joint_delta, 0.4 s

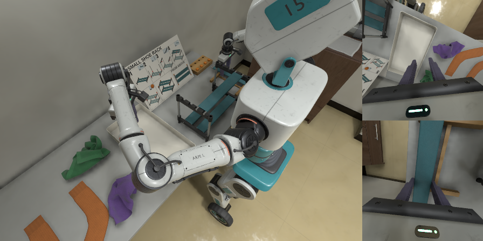R joints 99 58 -123 89 -91 69 32, 476 -417 31, 0 -13 -99, 2 99 -13, 56. L joints 134 66 -114 95 -71 105 58, 421 396 319, 0 -1 -100, -50 87 -1, 42. Torso joints 371. Base. Camera -21 598 960, 39 -43 -81, -76 -65 -2

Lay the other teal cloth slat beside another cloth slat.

R542514517526510553504490 B500500500
